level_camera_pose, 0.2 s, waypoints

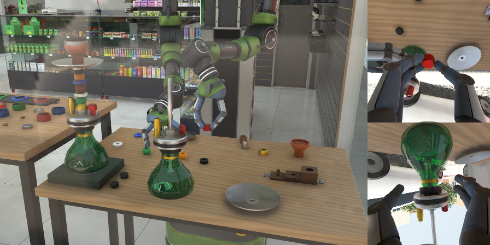R -60 441 1146, 21 47 -86, 97 0 23, 101, tips 0 -60 145, 12 58 146, -12 58 147. L 77 386 1165, -11 97 -20, 92 2 -40, 18, tips 0 18 145, 12 -17 146, -12 -16 147. Base. Camera 1277, 0 31 95, 100 0 0
R485610537521547414597500523101t500500500i500500500m500500500 L519596541489597480592502460018t500500500i500500500m500500500 B500500500

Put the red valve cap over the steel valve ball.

L508588531484597483577501436003t500488496i500510497m500511496
